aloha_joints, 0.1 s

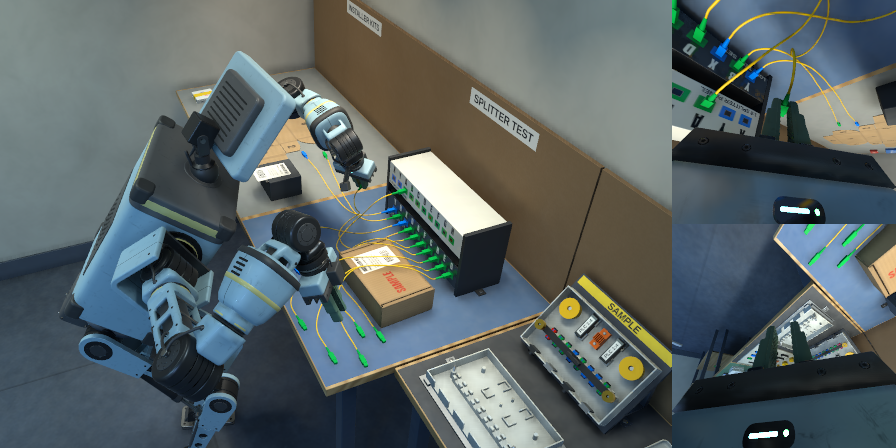R joints 157 75 -85 115 -85 108 -125, 449 -417 271, 37 -10 -92, 29 96 1, 19. L joints 148 29 -102 100 -93 104 -58, 558 197 168, 27 42 -87, -83 55 1, 11. Torso joints 301. Base. Camera 391 -1278 1149, 5 79 -61, 100 -6 0
[2.588, 0.498, -1.782, 1.739, -1.630, 1.810, -1.009, 0.10, 2.746, 1.316, -1.479, 2.002, -1.482, 1.877, -2.177, 0.18, 0.301, 0.000, 0.000, 0.000]

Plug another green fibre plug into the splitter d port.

[2.576, 0.409, -1.753, 1.650, -1.661, 1.762, -1.163, 0.00, 2.746, 1.317, -1.479, 2.001, -1.482, 1.876, -2.178, 0.18, 0.301, 0.000, 0.000, 0.000]
